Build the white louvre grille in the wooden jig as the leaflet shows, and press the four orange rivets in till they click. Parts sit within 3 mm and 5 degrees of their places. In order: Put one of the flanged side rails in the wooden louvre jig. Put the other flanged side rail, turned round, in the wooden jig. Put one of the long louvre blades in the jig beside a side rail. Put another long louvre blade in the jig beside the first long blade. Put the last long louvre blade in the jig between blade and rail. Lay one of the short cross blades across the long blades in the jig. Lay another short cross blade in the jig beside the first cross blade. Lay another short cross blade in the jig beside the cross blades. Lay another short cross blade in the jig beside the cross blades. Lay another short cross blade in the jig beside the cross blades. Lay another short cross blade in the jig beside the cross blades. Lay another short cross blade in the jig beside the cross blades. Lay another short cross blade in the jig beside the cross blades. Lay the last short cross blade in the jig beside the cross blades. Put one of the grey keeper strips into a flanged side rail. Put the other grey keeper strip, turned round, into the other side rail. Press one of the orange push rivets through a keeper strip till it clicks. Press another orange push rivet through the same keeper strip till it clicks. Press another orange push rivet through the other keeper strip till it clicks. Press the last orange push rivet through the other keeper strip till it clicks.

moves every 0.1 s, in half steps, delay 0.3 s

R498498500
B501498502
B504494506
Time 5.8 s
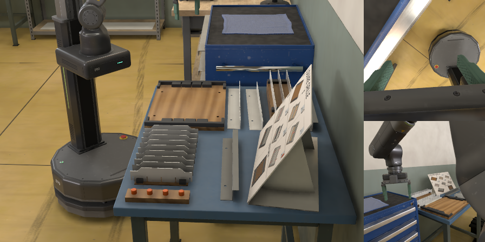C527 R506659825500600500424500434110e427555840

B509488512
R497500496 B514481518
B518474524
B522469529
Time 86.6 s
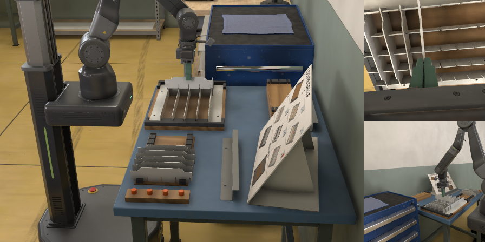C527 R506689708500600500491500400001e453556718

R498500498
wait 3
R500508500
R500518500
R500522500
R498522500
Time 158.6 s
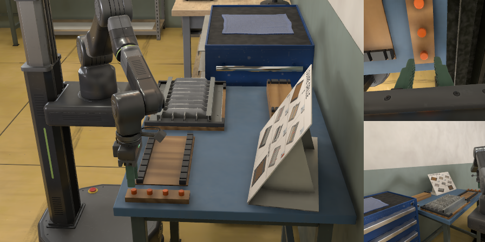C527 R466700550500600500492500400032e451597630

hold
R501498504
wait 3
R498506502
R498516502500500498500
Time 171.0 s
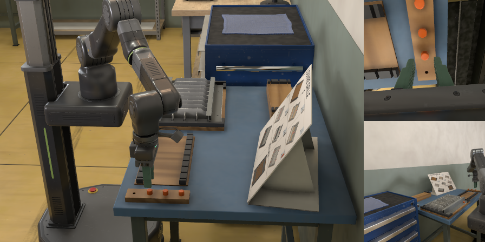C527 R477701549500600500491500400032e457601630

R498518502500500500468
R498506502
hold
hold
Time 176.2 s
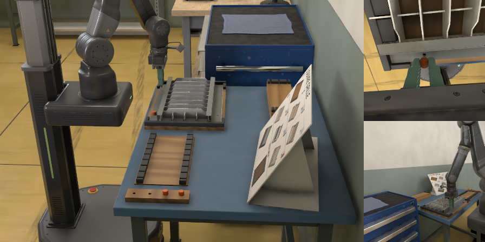C527 R478702729501600500492500400013e448555731

R498506500
R498510500498500500500
R500514500
R500518500
R500518500
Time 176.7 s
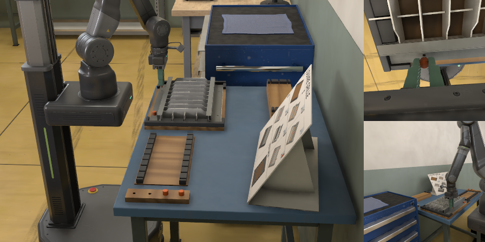C527 R478702729501600500492500400013e449556731

R500516500
hold
hold
R500500498
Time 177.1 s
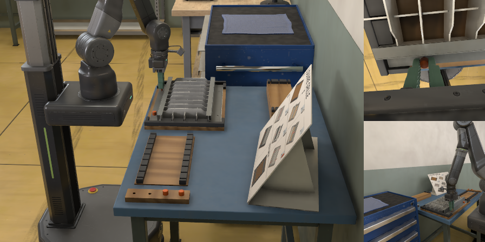C527 R478706730500600499492499400013e454558735

hold
R500502500
R498508500
R498516500
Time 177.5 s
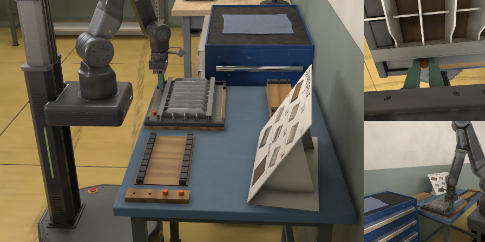C527 R478707729500600499492499400013e456559736

R500516498
R500518500
R500520500
R500518500
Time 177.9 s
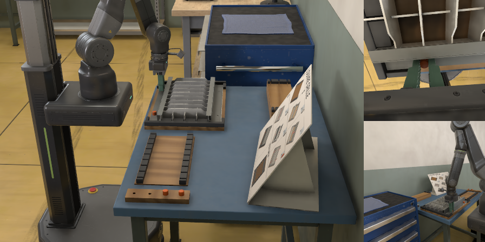C527 R478708729501600499492499400013e457560737

R500506500
R500496500
R500494500
hold
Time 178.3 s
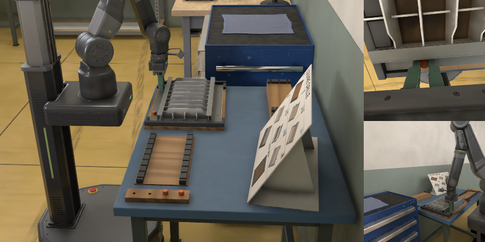C527 R478708729501600499492499400013e458560737

R500496498
hold
hold
R500502498
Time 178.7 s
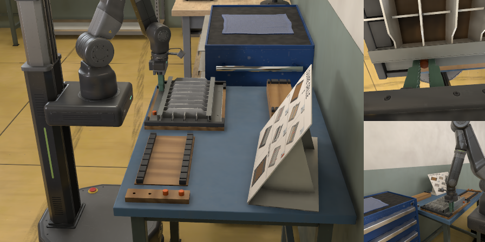C527 R478708730500600499492499400013e457560736

R500506498500500500519
hold
R500504500
hold
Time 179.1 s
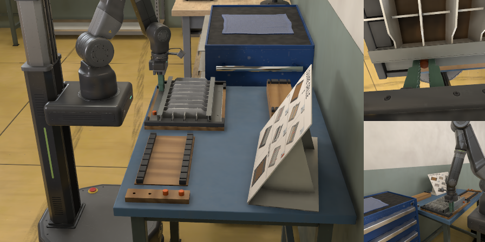C527 R478708729500600499492499400013e457560736

R498498500
R498484498
R499468496
R497452480
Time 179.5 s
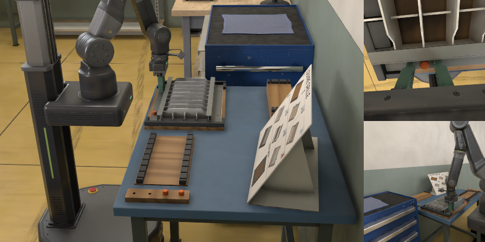C527 R479709730500600499492499400032e458560737

R494442458
R492446424
R492458394
R496472379
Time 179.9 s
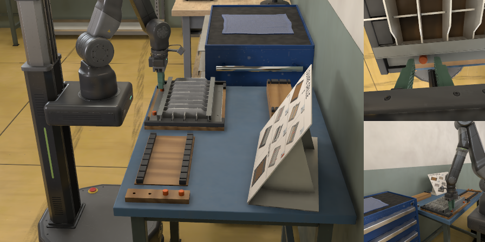C527 R478703728500600499492499400032e450556731

R501482374498498500500
R505488372
R506490370
R506492370
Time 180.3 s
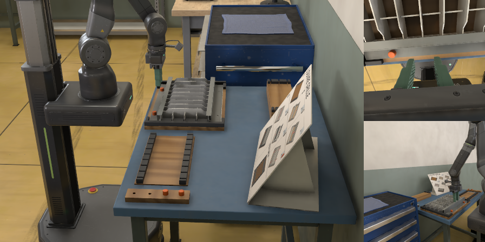C527 R477693708500600500492500400032e438552717

R506496370498502500500
R507498372
R509498371
R509498371
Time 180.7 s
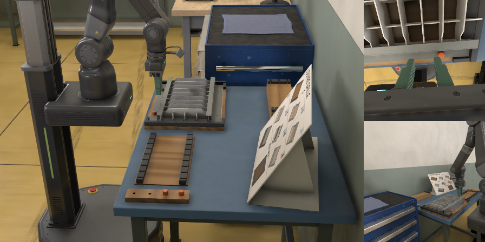C527 R479691680501600500493500400032e440552707

R506498370
R506498370
R507498372
R509500371
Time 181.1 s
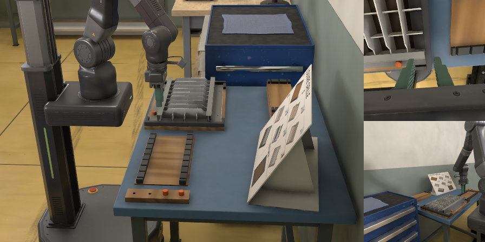C527 R481690653501600501492501400032e447556694

R509500371
R509502371
R507502373
R507502373
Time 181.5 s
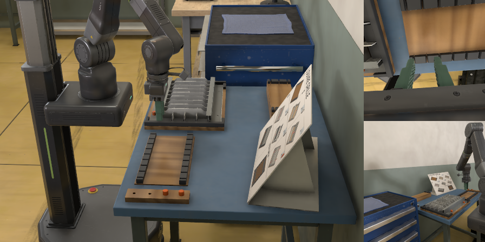C527 R483689625500600500492500400032e452561678

R507502375
R509504375
R509506373
R507510373
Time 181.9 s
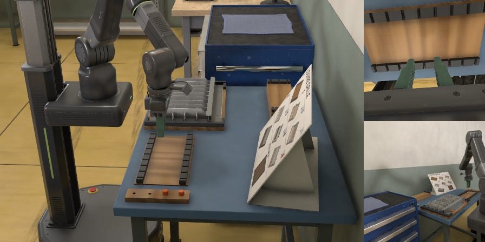C527 R485690597500600500492500400032e456571662

R506514378
R505526388
R505536402
R504538435
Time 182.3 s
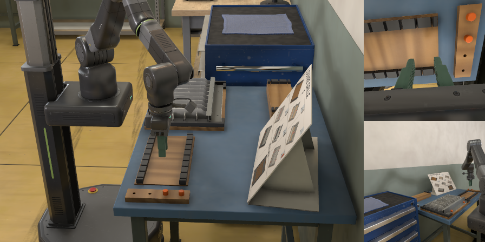C527 R487691570500600500492500400032e460585645

R501534469
R501518494
hold
hold
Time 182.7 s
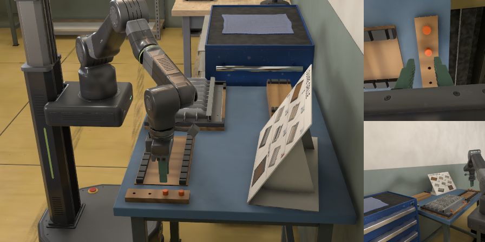C527 R488698549500600500492500400032e462604631

R498498502
hold
hold
hold
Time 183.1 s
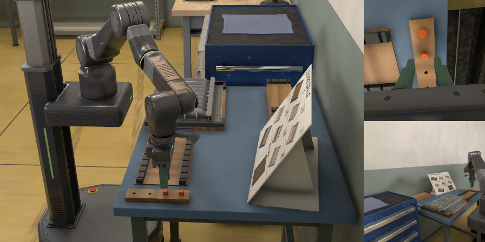C527 R488701548500600500492500400032e463606630

R497496505
hold
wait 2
R498506500
R498514500500502500500
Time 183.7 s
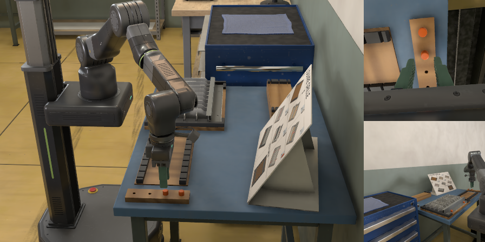C527 R488700548500600500492500400032e462605630

R498526500
R498534500
R498530502
R498520502500500500468
hold
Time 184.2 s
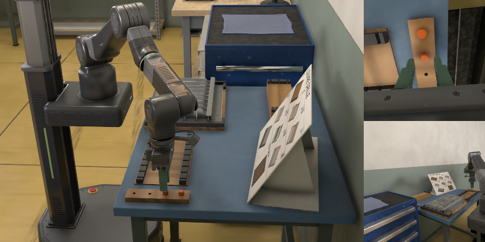C527 R488704548500600500491500400032e463607629

R498500502
hold
hold
hold
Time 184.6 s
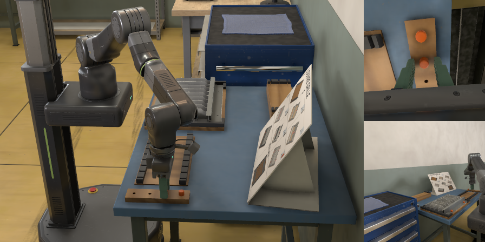C527 R488709548500600500491500400032e463610628

hold
R500490502
R500480502
R498472502
R499466504
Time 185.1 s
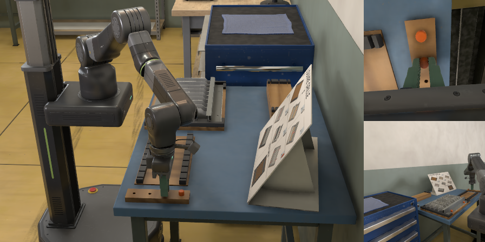C527 R488709548500600500491500400014e463610628

R505452517
R512444537
R525446571
R538460603
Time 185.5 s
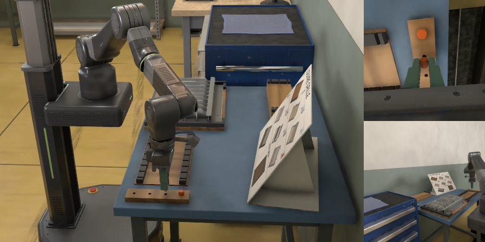C527 R488703548500600500491500400014e463607629

R545472621
R545480623
R547486622
R547490624
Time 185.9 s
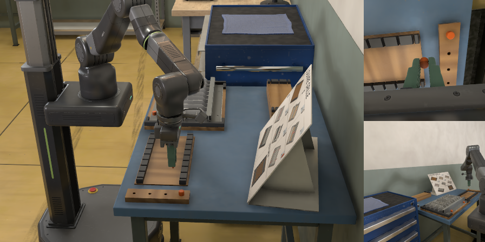C527 R495693565500600499491499400014e464593640

R545492625
R545492625
R545494625
R547496624
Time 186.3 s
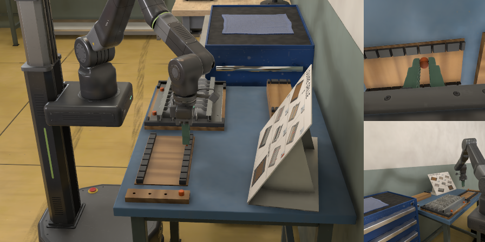C527 R505691592500600499491499400014e467580656

R545498625
R545498625
R545500625
R545502625
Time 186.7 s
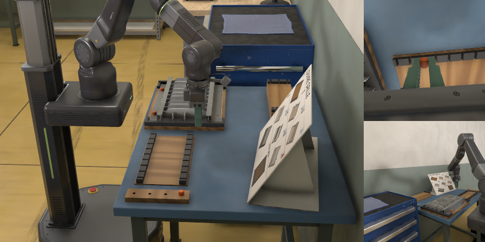C527 R515690618500600499491499400014e469572672

R545508625
R541514623
R534528614
R525540597
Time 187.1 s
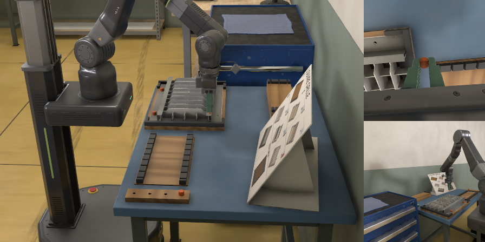C527 R525690645500600499491499400014e472568686

R516546562
R506540527
R499522506
R498506500
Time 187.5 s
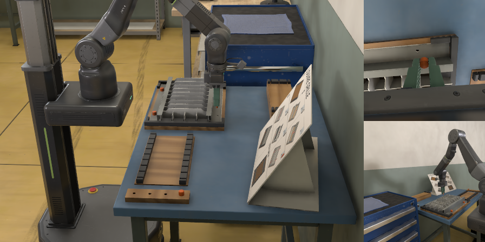C527 R531697668500600499491499400014e477569697

hold
R498498500500498500500
R498498500
hold
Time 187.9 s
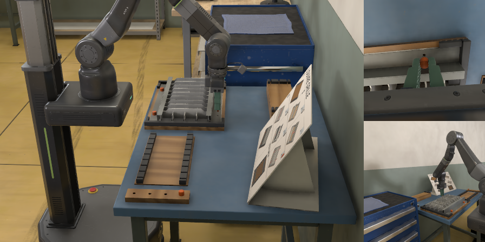C527 R532702669500600500491500400013e481571698

hold
hold
R498500500
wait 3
R498504500
R498508500
R498514500
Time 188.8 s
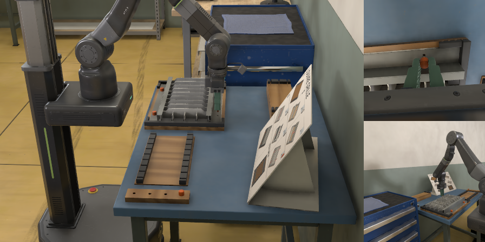C527 R532702669500600500492500400013e481571698

R498518502
R498518502
R498514502
R498508500
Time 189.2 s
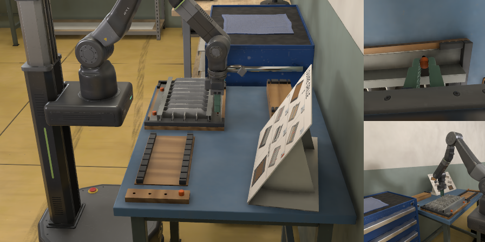C527 R532704669500600500492500400013e482572698

hold
hold
hold
R498508500
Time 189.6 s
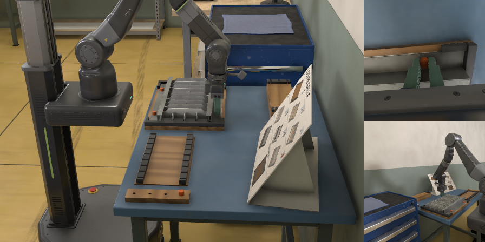C527 R532707669500600500492500400013e484574698

R498516500500500502500
R498516500
R498518500
hold
hold
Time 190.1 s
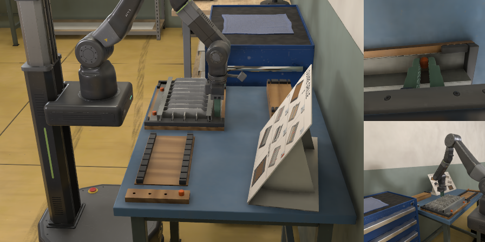C527 R532708669499600500492500400013e485575697

R498506500
R498496500
R498494500
hold
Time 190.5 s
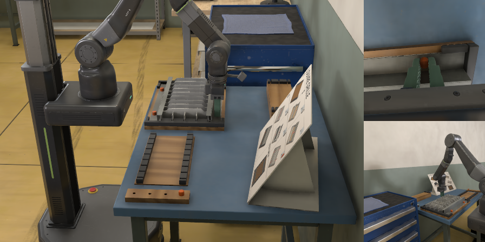C527 R532708669499600500492500400013e485575697

R498494502
hold
hold
R498502500
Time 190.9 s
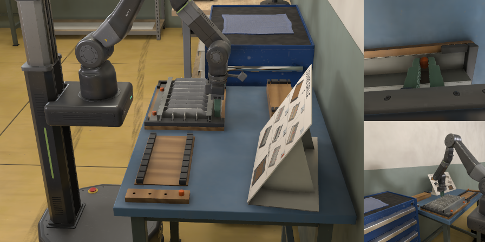C527 R532708669499600500492500400013e485575697

R498506500500502500519
hold
R498504500500500500500
hold
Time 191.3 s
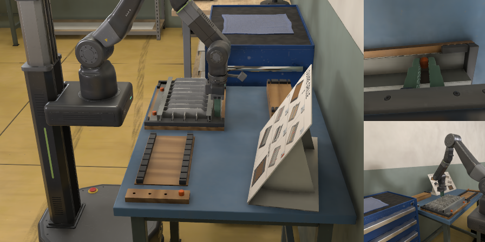C527 R532708669499600500492500400013e485575697

hold
hold
R498494500
R498482500
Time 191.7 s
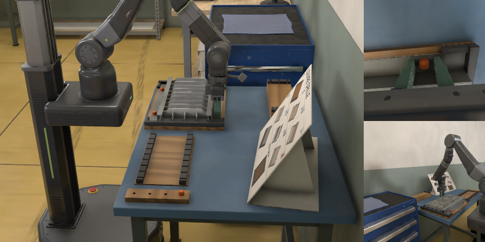C527 R532709669499600500491500400032e486575697

R498466498
R498450486
R495442464
R485446429500502500500
R478456398
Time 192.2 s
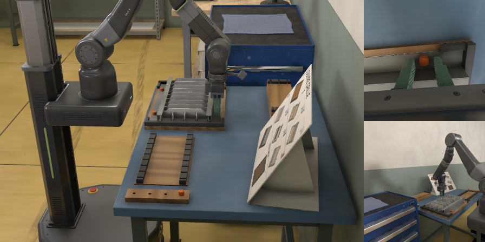C527 R532705669499600500491500400032e483573698

R470470381
R465480378
R463488378
R463490376
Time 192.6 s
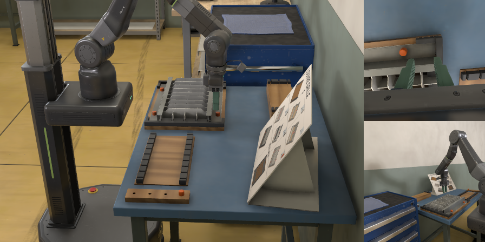C527 R529694655499600500490500400032e476570692

R463492376
R463492378
R463494378
R461494378500500498500
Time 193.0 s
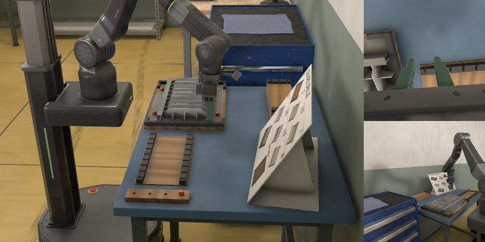C527 R522691628499600500490500400032e473572678

R461496378
R461496378
R463500378498498500500
R463502378
